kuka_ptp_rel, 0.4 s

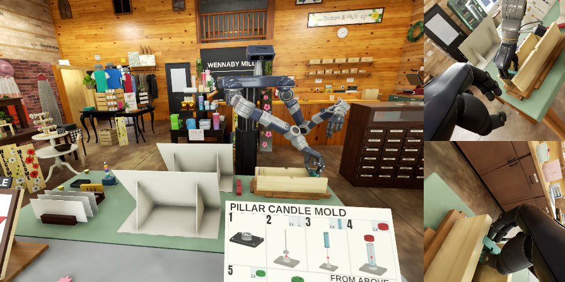R joints 9 83 -118 73 46 -31 29, 585 42 951, 35 -19 -92, 48 88 1, 22, tips 15 28 125, 24 65 126, 6 65 126, -10 39 64, -22 39 57. L joints 62 36 -36 97 79 -98 -54, 461 263 1094, 18 -29 -94, -49 80 -34, 26, tips 15 -26 124, 24 -67 125, 6 -67 126, -10 -40 66, -21 -39 59. Torso joints 697. Base. Camera 1339 -761 1446, -91 28 -30, 31 95 -3

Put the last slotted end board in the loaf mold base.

R: PTP_REL {A1 1.66, A2 7.82, A3 1.46, A4 5.49, A5 6.57, A6 -4.45, A7 0.49}
R: GRIP(17.1)
R: SET_thumb({thumb_x 0.4, thumb_y 5.2, thumb_z -1.5})
R: SET_index({index_x 0.1, index_y -3.5, index_z -1.0})
R: SET_middle({middle_x 0.0, middle_y -2.1, middle_z -1.0})
R: SET_ring({ring_x 0.1, ring_y 0.4, ring_z 1.1})
R: SET_little({little_x 0.4, little_y -0.7, little_z 1.5})
L: PTP_REL {A1 1.91, A2 -1.78, A3 -0.03, A4 13.80, A5 -9.68, A6 3.24, A7 10.97}
L: GRIP(24.1)
L: SET_thumb({thumb_x -0.1, thumb_y -1.3, thumb_z -0.1})
L: SET_index({index_x 0.2, index_y 1.3, index_z 0.3})
L: SET_middle({middle_x 0.0, middle_y 0.9, middle_z 0.0})
SET_torso({t1 1.5})
